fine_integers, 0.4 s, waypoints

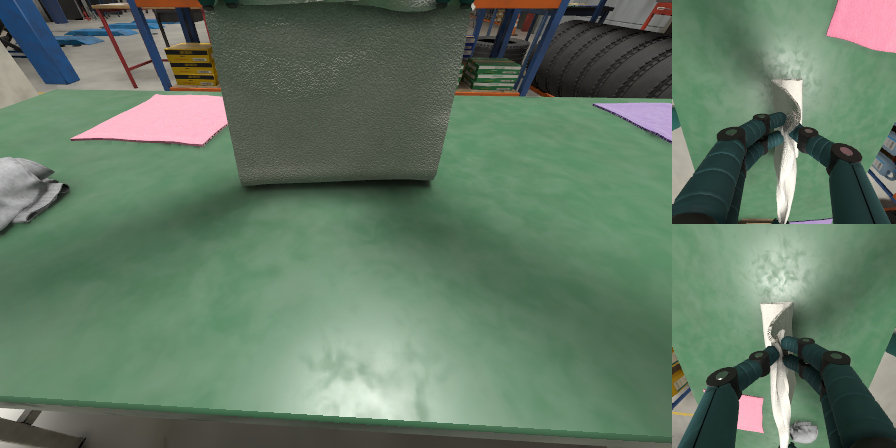R 514 -111 1039, 9 5 -99, -100 -2 -9, 2, tips 0 -13 146, 12 5 147, -12 6 147. L 514 109 1038, 10 -5 -99, 100 -1 10, 1, tips 0 12 145, 12 -5 147, -12 -6 146. Base. Head 0 43. Camera 191 0 1039, 73 0 -68, 0 -100 0
51436,-11112,103950,-21732,21283,-513,156,0,-1309,14624,1152,494,14688,-1152,621,14723,51376,10934,103829,21567,21378,528,79,0,1201,14528,1152,-529,14677,-1151,-649,14604,0,0,0,-3,7491

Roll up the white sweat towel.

52558,-11102,105747,-21584,21300,-666,0,0,1284,13189,1151,-1412,13685,-1152,-1402,13651,51937,11030,106181,21524,21332,620,0,0,-1139,13279,1152,1334,13716,-1151,1103,13752,-1,-1,0,-3,7488
